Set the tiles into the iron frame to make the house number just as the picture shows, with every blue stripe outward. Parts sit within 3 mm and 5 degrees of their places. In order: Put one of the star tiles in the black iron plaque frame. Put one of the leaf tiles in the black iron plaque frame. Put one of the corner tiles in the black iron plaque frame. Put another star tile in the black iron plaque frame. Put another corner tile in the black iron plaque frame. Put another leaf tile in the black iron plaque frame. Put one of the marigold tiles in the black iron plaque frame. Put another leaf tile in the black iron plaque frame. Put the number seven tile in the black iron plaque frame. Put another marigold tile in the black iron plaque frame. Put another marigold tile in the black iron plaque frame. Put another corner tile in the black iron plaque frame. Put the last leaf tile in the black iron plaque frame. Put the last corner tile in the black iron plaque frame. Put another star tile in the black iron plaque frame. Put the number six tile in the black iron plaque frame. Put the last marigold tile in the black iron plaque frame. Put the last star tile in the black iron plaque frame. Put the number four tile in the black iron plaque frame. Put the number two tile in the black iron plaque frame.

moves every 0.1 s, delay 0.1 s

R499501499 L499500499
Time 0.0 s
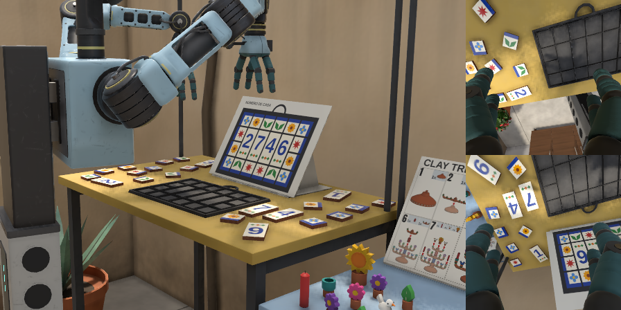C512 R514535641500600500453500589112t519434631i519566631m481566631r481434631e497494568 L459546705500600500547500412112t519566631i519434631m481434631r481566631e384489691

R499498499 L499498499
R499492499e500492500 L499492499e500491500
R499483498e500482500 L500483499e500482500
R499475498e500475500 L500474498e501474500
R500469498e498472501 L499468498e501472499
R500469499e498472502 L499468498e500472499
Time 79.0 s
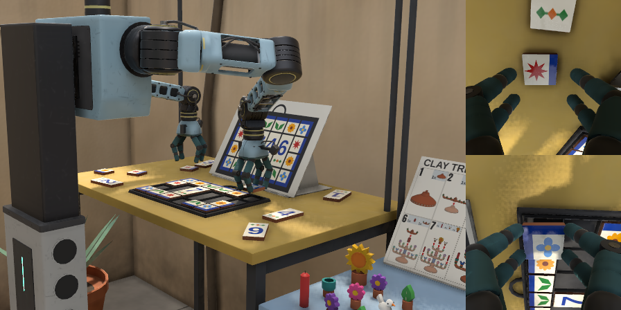C512 R514606655500600500428500431045t519470631i519531631m481531631r481470631e527517587 L462606758500600499590500456062t519539631i519461631m481462631r481539631e403534712

L500501499
hold
hold
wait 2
L499500498
hold
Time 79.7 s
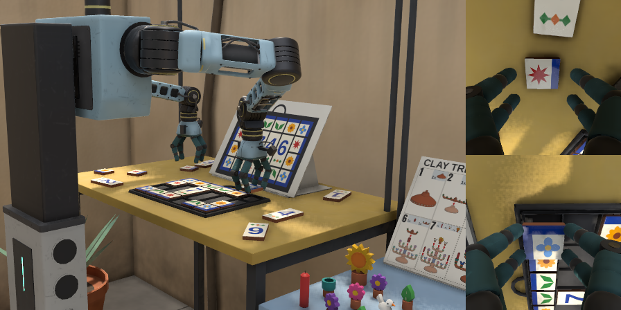C512 R514606655500600500427500432045t519470631i519531631m481531631r481470631e527517587 L462606759500600500590500456062t519539631i519461631m481462631r481539631e403534712

hold
L500500499
hold
hold
hold
R500508500500499499500 L500504501
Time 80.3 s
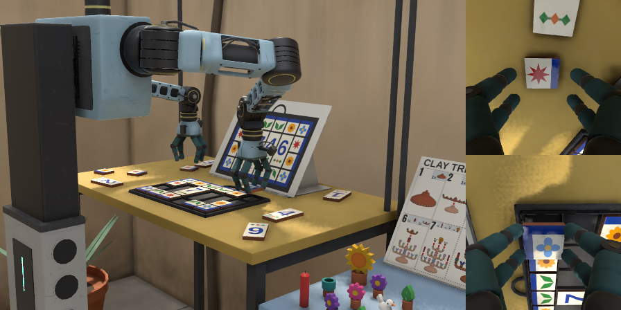C512 R514606655500600500427500432045t519470631i519531631m481531631r481470631e527517587 L462606758500600500590500456062t519539631i519461631m481462631r481539631e403534712

R500514500 L500509503
R500517500 L500515503
R500515499t500507499i500488498m500488498r500512498 L499519502
R500510499t500502500i500496500m500496500r500504500 L499518500500500500500
R499506499t500499500i500501500m500501500r500499500 L499515499t500494500i500506500m500506500r500494500
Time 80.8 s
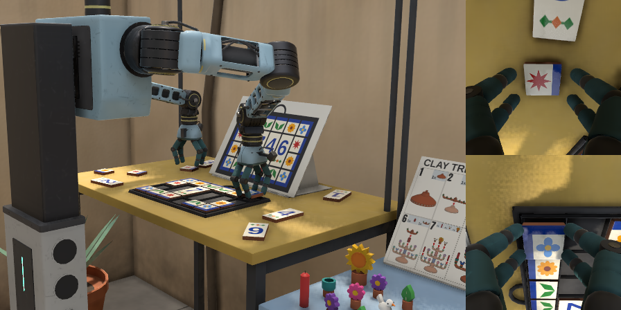C512 R514611655500600500428500431045t519470631i519531631m481531631r481470631e526520589 L462611760500600500590500457062t519539631i519461631m481462631r481539631e408535710

Rt500497500i500503500m500503500r500497500 L499510499t500488500i500512500m500512500r500488500
R499500499t500495500i500505500m500505500r500495500 L500506499t500488500i500512500m500512500r500488500
R500494499t500492500i500507500m500507500r500492500 Lt500497500i500504500m500504500r500495500
R500487499t500494500i500505500m500505500 Lt500495499i500510498m500509498r500492498
R500486496500501500500t500497500r500496500 Lt500491498i500516496m500516496r500485497
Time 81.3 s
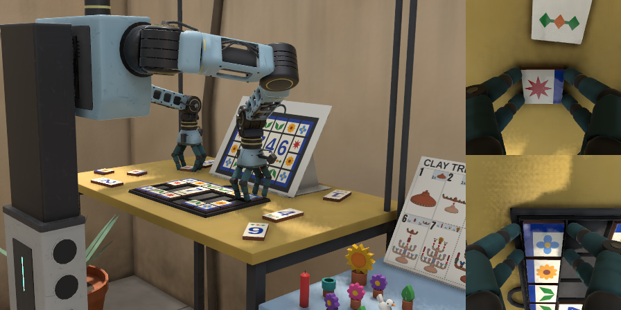C512 R514611655500600500428501431058t519463631i519537631m481537631r481464631e526519588 L462614759500600500590500457047t519531631i519468631m481468631r481531631e410536708

R499488492500502500500r500499500 Lt500490498i500517496m500517496r500484496
R500489486499505500500
R500489480499507500500 L499500499
R500491473500510500500 L499493499
R500494467500512501500e508490472 L499485497
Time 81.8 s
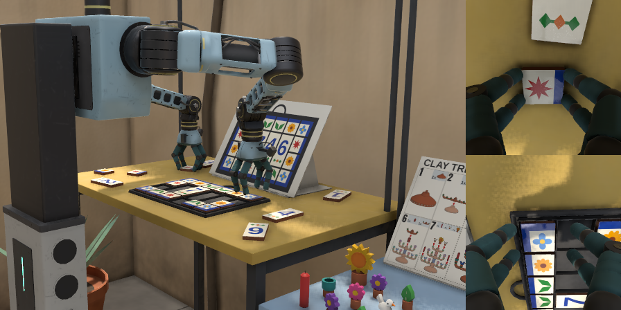C512 R514605650501600500424501435061t519462631i519539631m481538631r481461631e529516582 L462614759500600500590500457045t519530631i519469631m481470631r481531631e409536709

R499497462500513501500e508491467 L502480487500501500500
R499499460500514501500e506493468 L505481473500503500500
R499500459499514500500 L509482454500505500500
R499500459499514500500 L514482439500507500500
R500501459499514500500 L518487428499508500500
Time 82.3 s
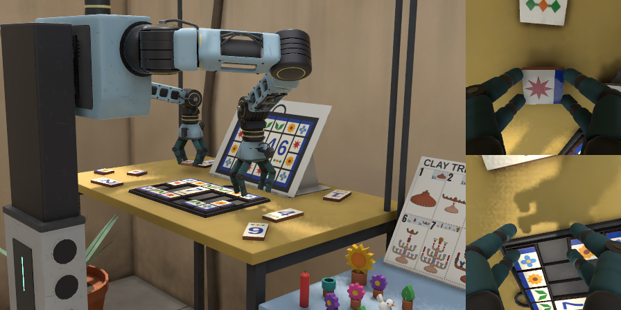C512 R514604634500600500412501452061t519462631i519539631m481538631r481461631e532513567 L464607750500600501588500453045t519530631i519469631m481470631r481531631e398534713

R500501459500515500500 L521493423499508500500
R500501459500515500500 L523498422499509500500
R499501460500514501500 L525500423499509500500
R499501460499514501500 L527500423499509500500
R499501460499514501500e490506456 L528500424499509500500
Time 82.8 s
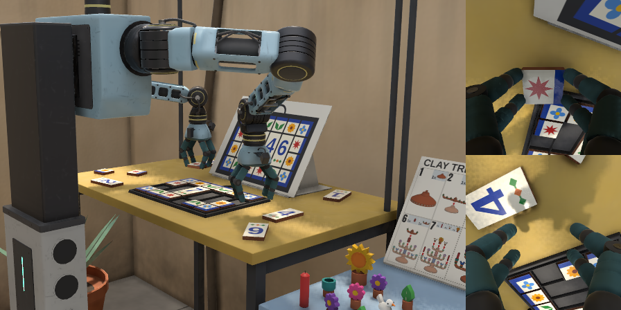C512 R515604617500600501404500472061t519462631i519539631m481538631r481461631e531513549 L474604718500600501582501442045t519530631i519469631m481470631r481531631e400537712

R500501460499515500500 L529500424499509500500
R500501459499515500500 L530500425499510500500
R500501460500515500500 L530500425499510500500
R499501460500514500500 L531500426499509500500
R499502460500514500500 L531500426499508499500
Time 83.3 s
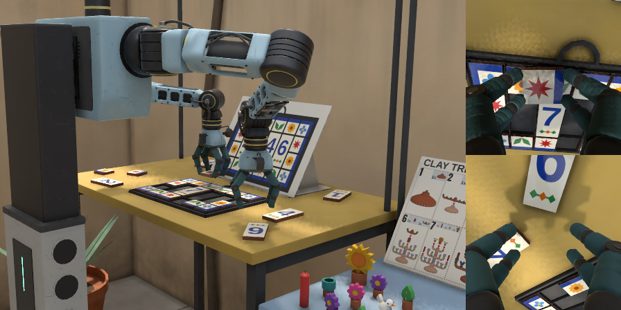C512 R515604600500600501400500493061t519462631i519539631m481538631r481461631e523515530 L487604686500600500573501431045t519530631i519469631m481470631r481531631e416541704

R499502460499514500500 L530500426500506499500
R499504465499513500500 L529502426
R499506470499511500500 L528504428
R499507477499508500500 L524505438
R499506483500506500500 L518506452
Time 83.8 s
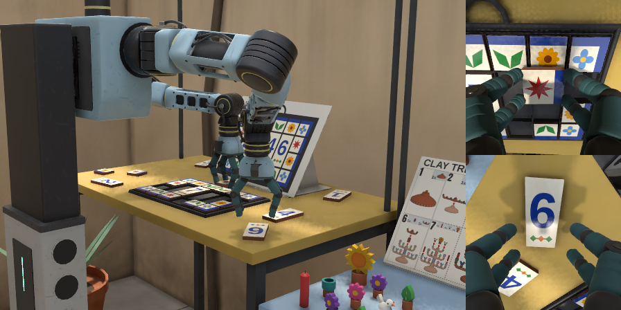C512 R515605584500600500401500512061t519462631i519539631m481538631r481461631e513516516 L500605655499600501568501427045t519530631i519469631m481470631r481531631e433542686

L510505472
L503503487499500499500
hold
hold
hold
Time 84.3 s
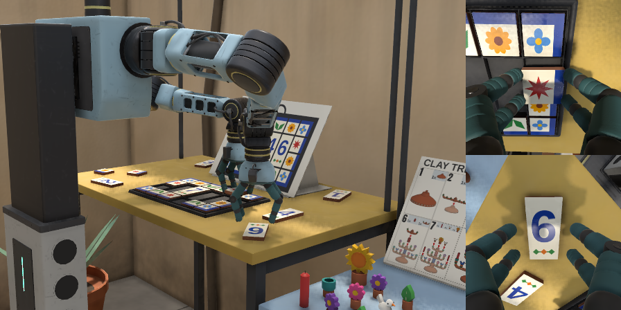C512 R515606581500600500401500516061t519462631i519539631m481538631r481461631e511516514 L504606645500600500568500427045t519530631i519469631m481470631r481531631e437543681

hold
hold
hold
L499501501
hold
L498501501
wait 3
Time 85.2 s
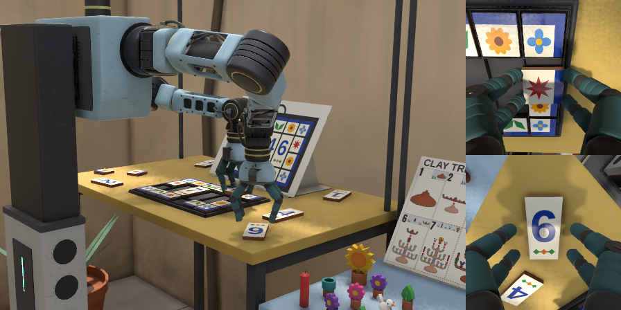C512 R515606581500600500401500516061t519462631i519539631m481538631r481461631e511516514 L504606645500600500568500427045t519530631i519469631m481470631r481531631e436543681

L499500500
R499507500 L499504500
R499519501 L499511500
R498525502 L499516500
R498522501 L500516500
R498514500t500512500i500488500m500488500r500512500 L500512500t500495499i500508499m500508499r500492499
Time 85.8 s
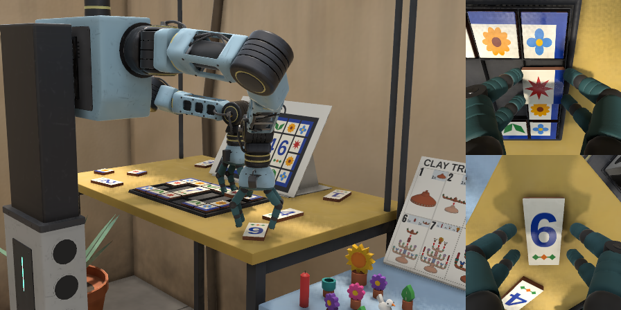C512 R515612582500600500401500516061t519462631i519539631m481538631r481461631e515516518 L504610645500600500568500427045t519530631i519469631m481470631r481531631e436544680

R499508500500501499500 L499507500t500501500i500499500m500499500r500501500
Rt500507500i500492500m500493500r500508500 Lt500502500i500498500m500498500r500502500
Ri500495499m500495499r500504499 L498502500t500504500i500496500m500496500r500504500
R499502500500500500500t500506499i500489498m500489498r500510498 L499497500t500507500i500493500m500493500r500507500
Rt500510497i500484496m500484496r500516496 L499490500t500507500r500508500
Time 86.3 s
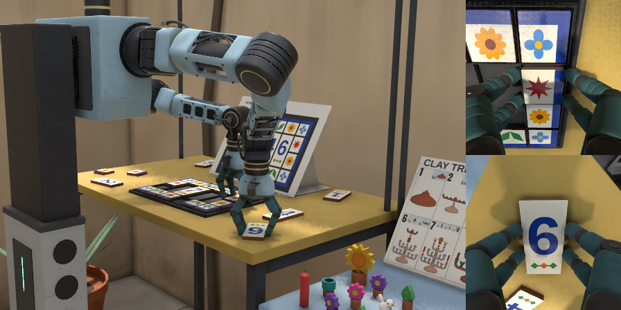C512 R515614582500600500401500517047t519469631i519532631m481532631r481469631e516517519 L504612645500600500568500427051t519533631i519466631m481467631r481533631e436545679

L494485504500498500500t500504500i500496500r500506500
Ri500485497r500515497 L485485512500494500500m500498500r500502500e487500519
R499497500 L471486524500488500500e474504532
R499488500t500509499 L457488537500482500500
R498482505500496500500 L446490547500477501500
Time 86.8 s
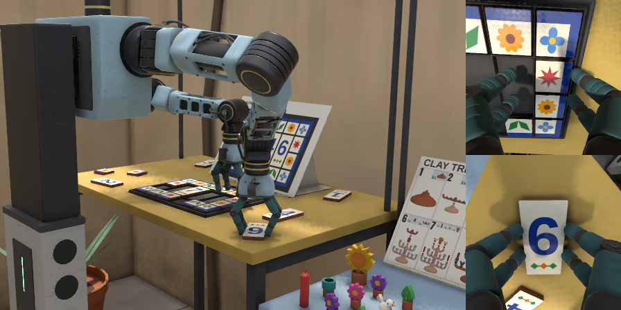C512 R515614581500600500401500517045t519470630i519531631m481531631r481470631e515516518 L498606650501600500574499433061t519539631i519462631m481462631r481539631e429545689

R494480512500488500500 L439494551500474501500
R491481522500477500500 L436498553500473501500
R488482533500466499500 L436501553500473501500
R485485540499459500500e524505534 L437502553500473502500
R483491543500455500500e526506543 L437501553500473502500
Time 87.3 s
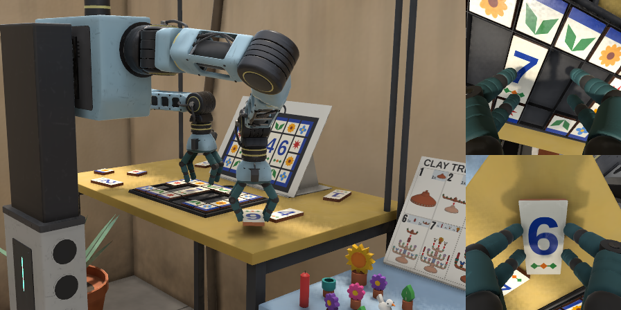C512 R512606590500600500401500488045t519470631i519531631m481531631r481469631e520516524 L473604672502600500594498465061t519539631i519461631m481461631r481539631e401545708

R481496544500454500500e525507548 L437501553500472501500
R482499544501454500500e523503552 L436501553500473501500
R482500544500454500500 L437501553500473501500
R482501544500454500500 L437502553500473501500
R483500544500454500500 L437502553500473501500
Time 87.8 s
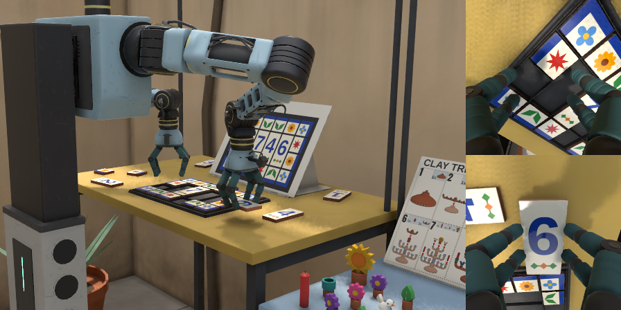C512 R505604609500600499431499428045t519470631i519531631m481531631r481469631e529518546 L447604695501600500600499505061t519539631i519461631m481461631r481539631e370536713

R483500544501454500500 L437501553500473501500
R483500544501454500500e504499553 L437500552500473501500
R483500544501454500500e501497552 L437500552500473501500
R483500543501454500500e497496552 L438500552500473501500
R483500543501454500500 L438500552500473500500
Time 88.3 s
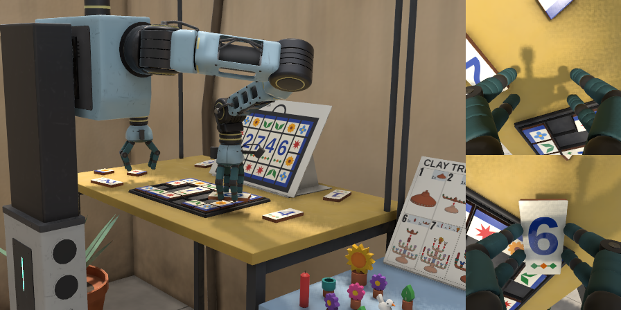C512 R498604628500600499493499400045t519470631i519531631m481531631r481469631e531518570 L420604717500600500590500544061t519539631i519461631m481461631r481539631e348520708

R483501544501454500500 L438501552500473500500
R483503544501454500500 L438503552500473500500
R484505540501458500500 L444505547501476501500
R487507532501465501500 L454506538501480501500
R491506522501476500500 L468505526501486501500
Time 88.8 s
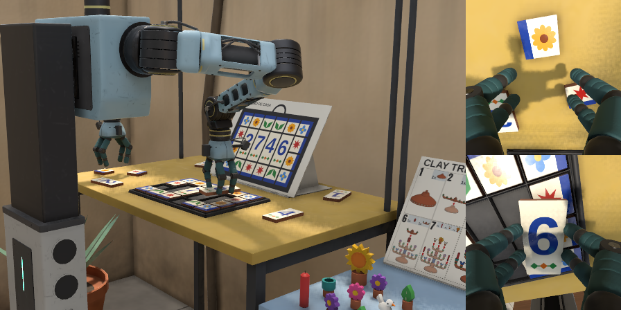C512 R491605647501600499556499417045t519470631i519531631m481531631r481469631e526519589 L395605739501600499567500574061t519539631i519461631m481461631r481539631e340511703

R495504511501487500500 L483504513
L493502504
hold
hold
hold
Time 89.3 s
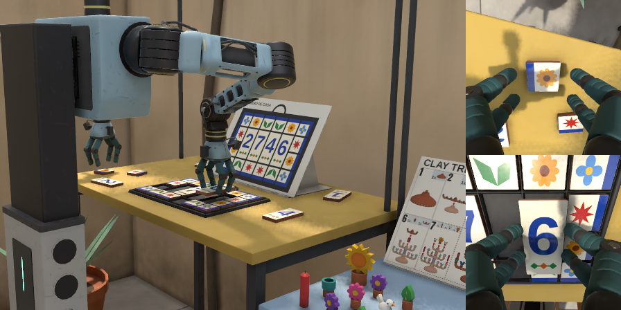C512 R489606651500600500569500427045t519470631i519531631m481531631r481469631e525520592 L389606744500600500560500580061t519539631i519461631m481461631r481539631e339510703

hold
hold
R501501498 L501500498
hold
L501500498
R500500498
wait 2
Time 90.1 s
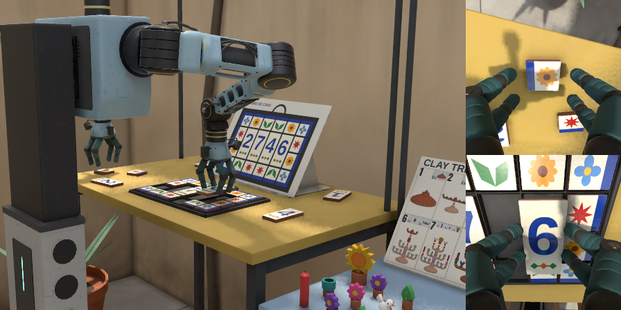C512 R489606651500600500568500427045t519470631i519531631m481531631r481469631e525520591 L389606744500600500560500580061t519539631i519461631m481461631r481539631e339510703

hold
R500505499 L499512499
R500510500 L499523499
R500513500 L499525499
R500512500t500507499i500489498m500489498r500511498 L500519499t500494500i500506500m500506500r500494500
R500509499t500502500i500496500m500496500r500504500 L500511498t500488500i500512500m500512500r500488500
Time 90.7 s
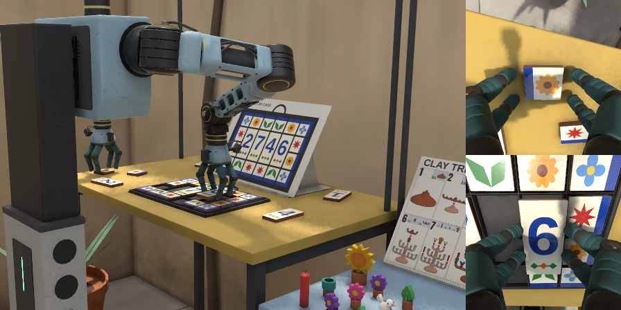C512 R489610651500600500568500427045t519470631i519531631m481531631r481469631e524522592 L389613744500600499560501580060t519538631i519462631m481462631r481538631e341514704

Rt500499500i500501500m500501500r500499500 Li500512500m500512500r500488500
Rt500497500i500503500m500503500r500497500 L500502499t500498500i500504500m500504500r500496500
Rt500495500i500505500m500505500r500495500 L499502499t500495499i500508498m500508498r500492498
R500495499t500493500i500507500m500508500r500493500 Lt500491498i500515497m500514497r500486497
R500488499i500507500m500508500 Lt500489497i500517496m500516496r500484496
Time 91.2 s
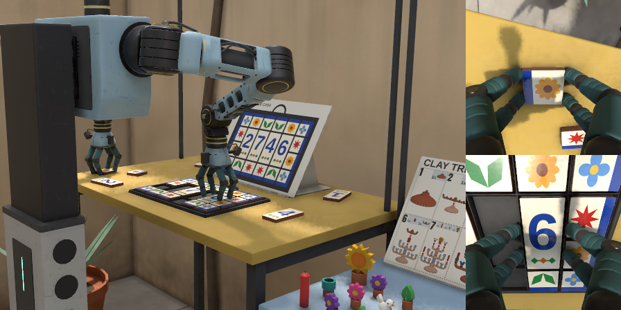C512 R489611651500600500568500427055t519464631i519535631m481535631r481465631e524522592 L389614744500600500560500580046t519531631i519469631m481469631r481531631e342514704

R502485497t500497500i500504500m500505500r500497500
R505487495i500501500m500501500 L500500499t500490498
R511489491 L500493499r500485497
R516491486 L501484498500501499500
R523494480 L507479492500506499500
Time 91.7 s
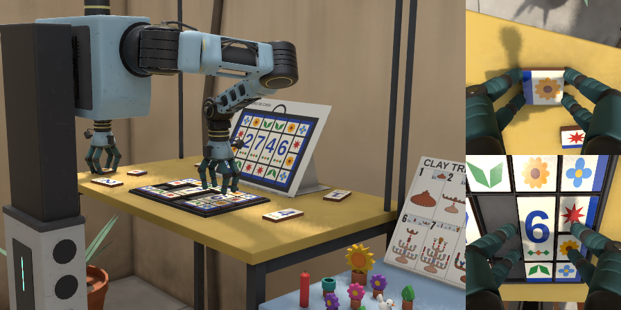C512 R493605648500600500568500427061t519461631i519539631m481539631r481462631e527519588 L389612744500600500560500580045t519530630i519469631m481470631r481531631e341513704

R528497476 L516478483500514500500
R532500473499501500500 L528481471500525500500
R533501473 L538484461500533500500
R533501473e507492467 L544489455500539500500
R533501473500501500500e505493468 L547494452500541500500
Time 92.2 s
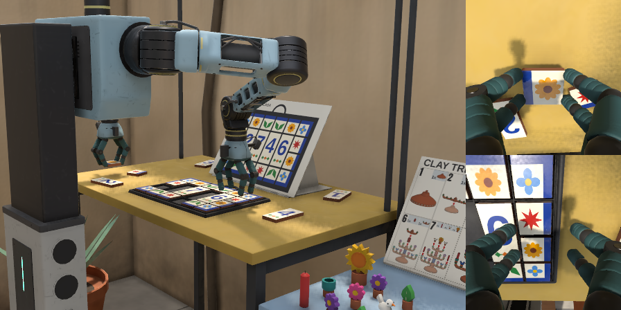C512 R506604638500600500568500427061t519461631i519539631m481539631r481462631e531516574 L401605732500600500585500553045t519530630i519469631m481470631r481531631e341512704

R533501473e504492467 L548498451500542500500
R533501472500501500500 L548500451500542500500
R533501473 L547501451500542500500
R532500473 L547500451500542499500e531528513
R532501473500501500500 L547500451499542499500e536531512
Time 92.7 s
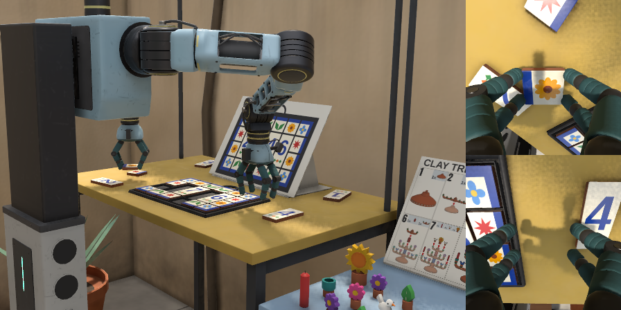C512 R520604627500600500567500426061t519461631i519539631m481539631r481462631e532514560 L421604711500600500600500493045t519530630i519469631m481470631r481531631e350523709

R532501473 L548500451499542499500e541532511
R529503476 L548501451500542500500e547534509
R525505480499501499500 L546503453500541499500
R518507484 L539505459500535499500
R513507488 L530507468500527499500
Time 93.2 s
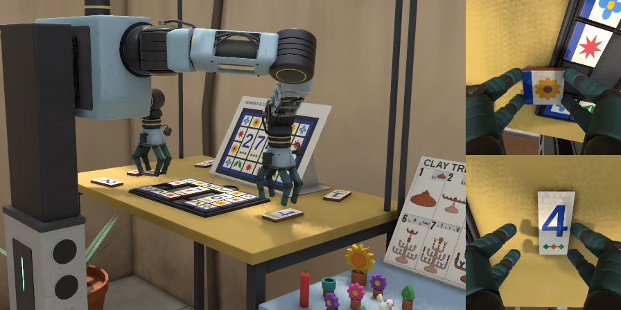C512 R532605617500600500566500425061t519461631i519539631m481539631r481462631e531514550 L441605691500600500578500438045t519530630i519469631m481470631r481531631e369537712

R507504493 L518506480500516500500
hold
R500501499
hold
L499501500500500499500
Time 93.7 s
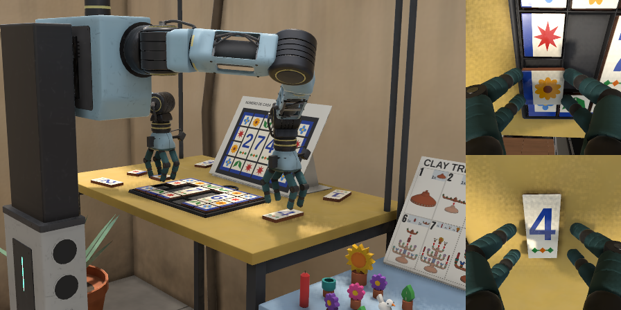C512 R534606615500600499566500425061t519461631i519539631m481539631r481462631e530514549 L446606687500600500569500427045t519530630i519469631m481470631r481531631e375540712

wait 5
R499500500 L499501500
hold
hold
R499501500 L499508500500501501500
R499501500 L499515500500502501500
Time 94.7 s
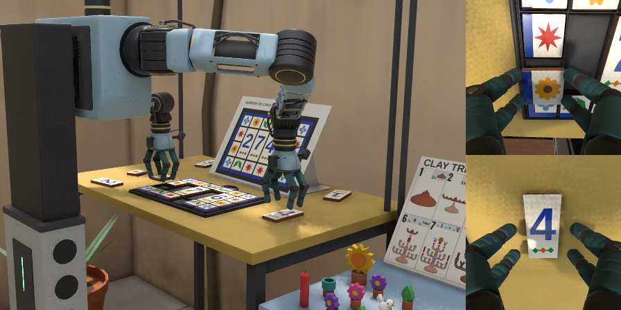C512 R534606616500600499566499425061t519461631i519539631m481539631r481462631e530514549 L446606687501600500568500427045t519530630i519469631m481470631r481531631e375540712

L499518500
L499515500t500493499i500512498m500512498r500489498
L499510500t500498500i500504500m500504500r500496500
Lt500501500i500499500m500499500r500501500
L499503499t500503500i500497500m500497500r500503500
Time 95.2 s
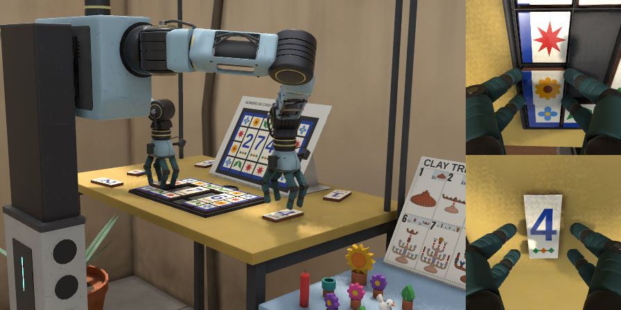C512 R534606616500600499566499425061t519461631i519539631m481539631r481462631e530514550 L446612687500600500567500426046t519531631i519468631m481469631r481531631e375542711

L499501499t500505500i500495500m500495500r500505500
L499495500t500507500i500492500m500492500r500507500
L498487501i500492500m500492500r500505500
L495481508500498500500i500496500m500496500
L490480517500497500500i500499500
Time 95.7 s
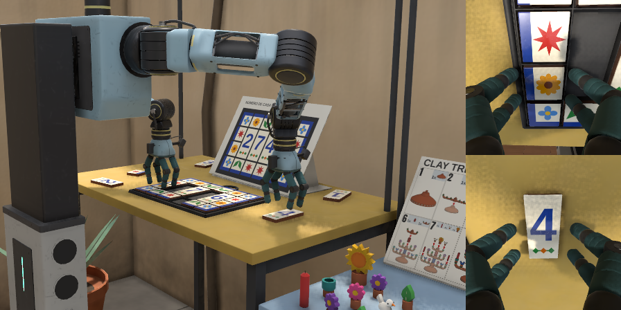C512 R534606616500600499566499425061t519461631i519539631m481539631r481462631e530514550 L446609687500600500567500426061t519538631i519461631m481461631r481538631e374540712

L481485534500494500500
L474490549500492500500
L468496559500490500500
L466499562500489500500
L466500563500489500500
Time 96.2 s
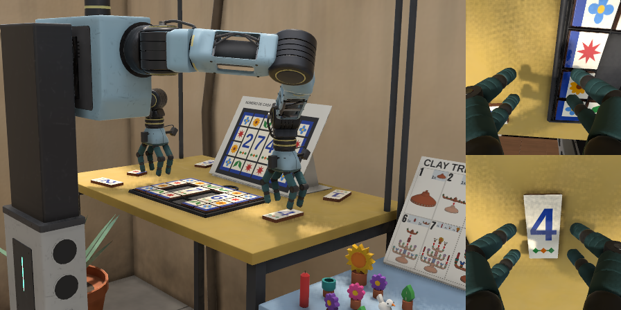C512 R534606616500600499566500425061t519461631i519539631m481539631r481462631e530514549 L437604705500600500575500433062t519539631i519461631m481461631r481538631e361531712

L466500563501489500500
L466500563501489500500
L466501562501490500500
L471505552501491500500
L478508539501494500500
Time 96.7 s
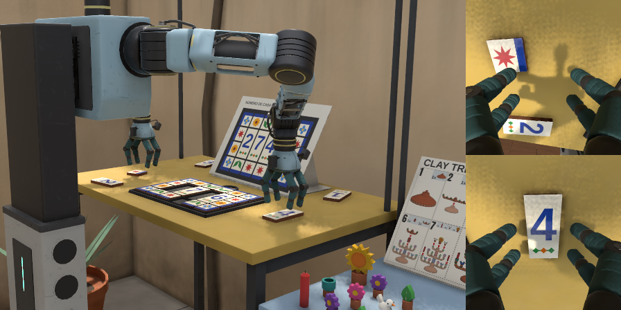C512 R534606616500600499566500425061t519461631i519539631m481539631r481462631e530514549 L422604732500600499584500446062t519539631i519461631m481461631r481538631e353524710

L487507523501496500500
hold
L498502503
hold
L499501499
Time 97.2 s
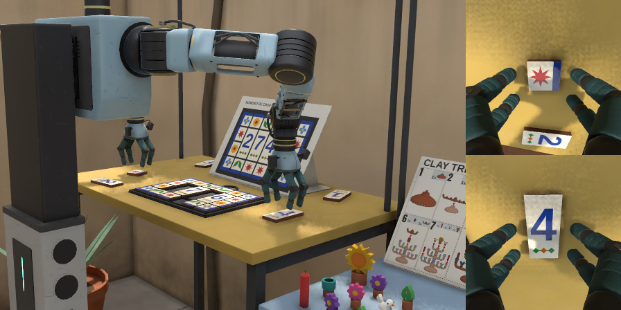C512 R534606616500600499566499425061t519461631i519539631m481539631r481462631e530514550 L418606740500600500587500450062t519539631i519461631m481461631r481538631e353524710

hold
hold
hold
L500500498
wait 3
L500513500
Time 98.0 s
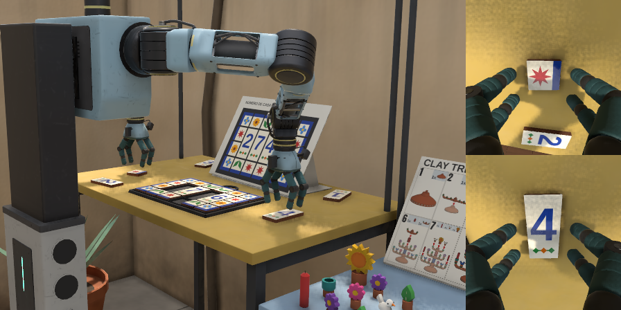C512 R534606616500600499566499425061t519461631i519539631m481539631r481462631e530514550 L418606740500600500587500450062t519539631i519461631m481461631r481538631e353524710

L501523500
L501526500
L500520499500500500500t500493500i500506500m500506500r500494500
L499511499t500487500i500512500m500512500r500488500
L499506499i500512500m500512500
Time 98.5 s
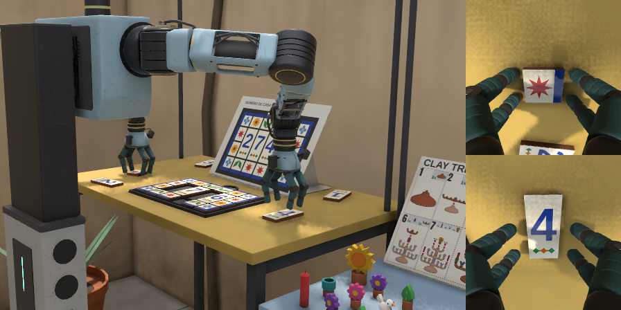C512 R534606616500600499566499425061t519461631i519539631m481539631r481462631e530514550 L418614740500600500587500450052t519533631i519465631m481465631r481534631e355528711

Lt500498500i500504500m500504500r500496500
Lt500496499i500509498m500508498r500492498
Lt500492498i500515497m500515497r500486497
Lt500490498i500517496m500516496r500484496
hold
L500500499
L500493499
L500485497500501500500
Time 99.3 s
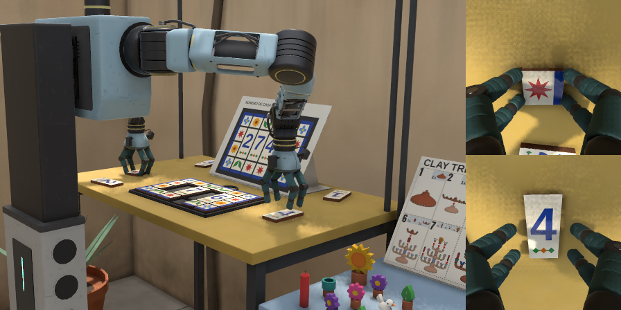C512 R534606616500600499566499425061t519461631i519539631m481539631r481462631e530514550 L418614740500600500587500450045t519530630i519469631m481469631r481530631e355528711

L504480489500506500500
L510480477500513500500
L519481461500522500500
L526483447500530500500
L531488437499536500500e511505504
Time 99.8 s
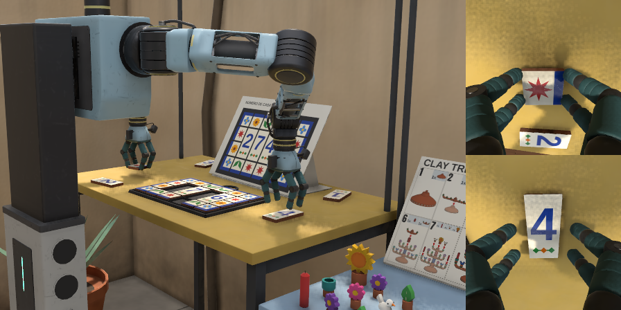C512 R534606616500600499566499425061t519461631i519539631m481539631r481462631e530514550 L423606731500600500577500436045t519530630i519469631m481469631r481530631e354526710

L532494432499539500500e520509506
L533499430499539500500e526516506
L533500430499540500500
L533501430499540500500
L534500430499540500500
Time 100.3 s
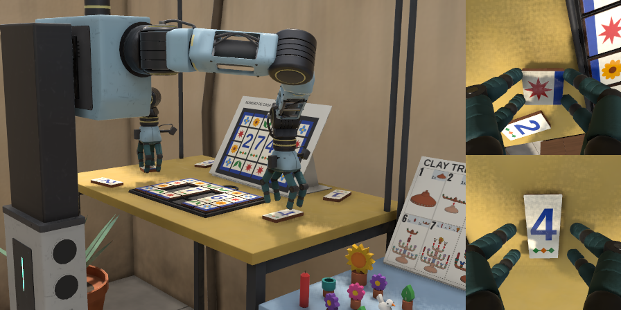C512 R534606616500600499566499425061t519461631i519539631m481539631r481462631e531514550 L437604703500600500529500404045t519530630i519469631m481469631r481530631e365533713

L534501430500539500500
L534500430500539499500
L533500430500539499500
L532500430499540500500
L533502431499540500500
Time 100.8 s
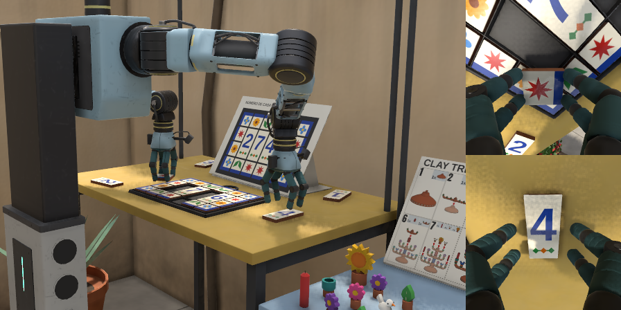C512 R534606616500600499566499425061t519461631i519539631m481539631r481462631e530514550 L452604673500600501471500404045t519530630i519469631m481469631r481530631e389544710

L532503433499538500500
L527505442499533499500
L520507455499525499500
L511506473500515499500
hold
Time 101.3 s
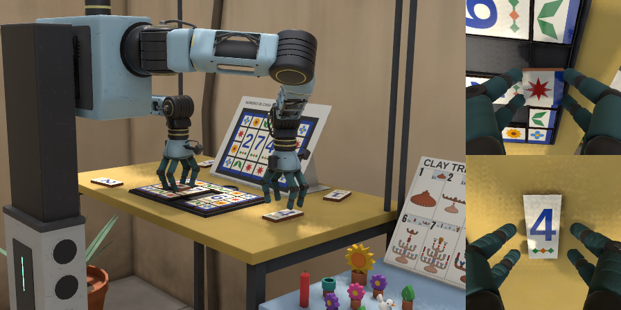C512 R534606616500600499566499425061t519461631i519539631m481539631r481462631e531514550 L464606648499600500429500429045t519530630i519469631m481469631r481530631e410549701

hold
hold
L499500500499500500500
hold
hold
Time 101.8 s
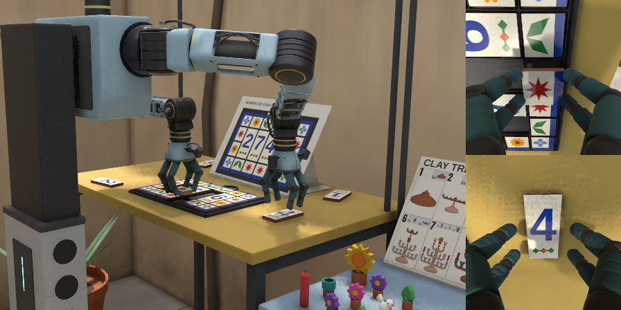C512 R534606616500600499566500425061t519461631i519539631m481539631r481462631e530514550 L464606647500600500427500432045t519530630i519469631m481469631r481530631e411549701

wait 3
L499501500
hold
hold
R499512500 L499508500
R499523500501500500500 L500515499500501500500
R499525500 L500518499
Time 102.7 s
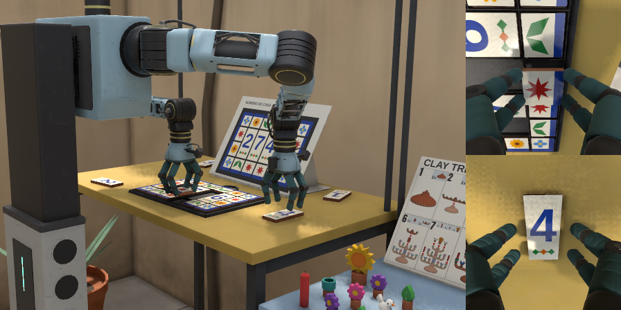C512 R534610616500600499566500425061t519461631i519539631m481539631r481462631e531515551 L464608647500600500427500432045t519530630i519469631m481469631r481530631e411549701

R499519501t500506500i500494500m500494500r500506500 L499515499t500493499i500512498m500511498r500488498
R499511500t500512500i500488500m500488500r500512500 L499510499t500498500i500504500m500504500r500496500
R499506500t500512500i500488500m500488500 L499506499t500501500i500499500m500499500r500501500
Rt500503500i500495500m500495500r500505500 L499503500t500503500i500497500m500497500r500503500
Rt500505499i500490498m500490498r500509498 L499500500t500505500i500495500m500495500r500505500
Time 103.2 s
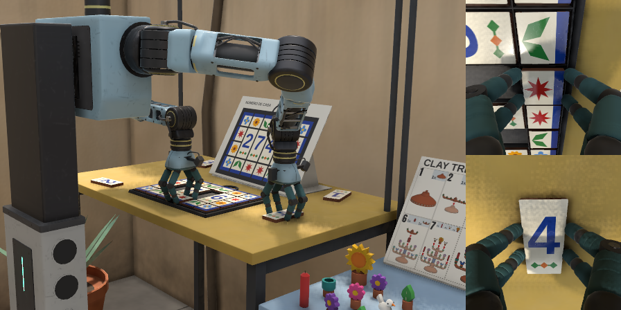C512 R534614616500600500566500425047t519469631i519532631m481532631r481469631e531517552 L465612646500600500426499432049t519531631i519467631m481467631r481531631e411550700

Rt500509497i500483496m500484496r500515496 L499494500t500508500i500493500m500493500r500508500
Rt500510498m500483496r500516496 L498487501t500509500i500495500r500509500
L492483506t500504500i500497500m500497500r500505500
R499500500 L484484513501499500500r500502500
R499493500 L472487524
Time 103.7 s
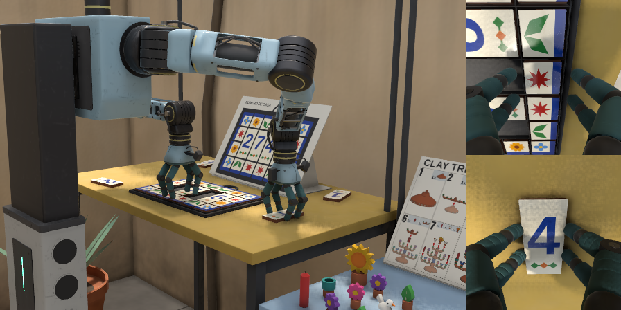C512 R534614616500600500566500425045t519470631i519531631m481531631r481470631e531517552 L462607648500600500427500432062t519539631i519461631m481461631r481539631e409548702

R498484501 L462489534500498500500r500499500
R492479505 L454493540500497500500
R482478513 L451497543500497500500
R469480524e503493519 L450500543500497500500
R459483534500499500500e504492531 L451501544500497501500
